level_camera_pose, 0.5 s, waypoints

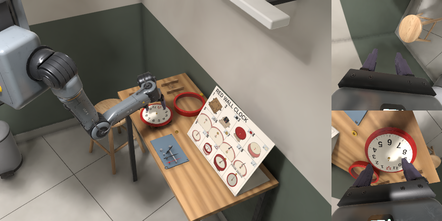R -56 1177 1311, 19 96 20, -98 18 8, 80. L -570 1150 1539, 43 57 70, -47 80 -37, 50. Base. Camera 1279, 0 68 74, 100 0 0
R486794578519596520402518508080 L357787635543557570453580463050 B500500500

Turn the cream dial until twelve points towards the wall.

R488801580505600505400505506080
